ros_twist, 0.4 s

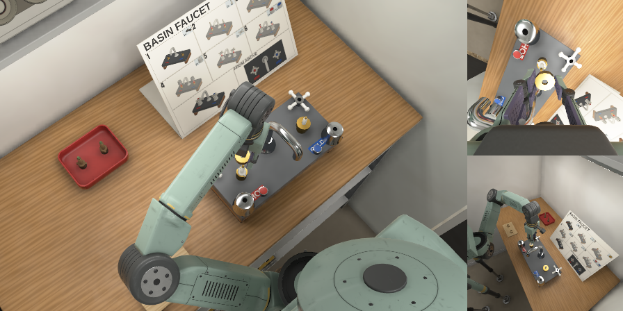R 543 -94 175, 1 0 -100, 86 50 0, 34. Base. Camera 222 269 1328, 27 -28 -92, -64 -77 5

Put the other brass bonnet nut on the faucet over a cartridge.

twist: {linear: {x: -0.024, y: 0.016, z: -0.043}, angular: {x: -0.02, y: 0.01, z: 0.85}}
gripper: {position: 0.024}
cmd_vel: {linear: {x: 0.000, y: 0.000}, angular: {z: 0.000}}
